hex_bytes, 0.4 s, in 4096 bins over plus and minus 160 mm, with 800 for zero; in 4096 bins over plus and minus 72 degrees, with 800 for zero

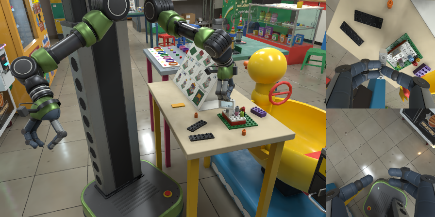R -367 422 576, -9 91 -41, -95 4 30, 30, tips 0 -24 130, 12 23 131, -12 23 131. L 238 417 859, 6 99 -15, 59 8 80, 0, tips 0 9 129, 12 -7 130, -12 -8 131. Base. Camera 542, -2 46 89, 100 3 0

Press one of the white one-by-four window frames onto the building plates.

801800801800800800C2E800800800800800800800800800808B397A273988D437FFF80080080080080D800800800800800800800
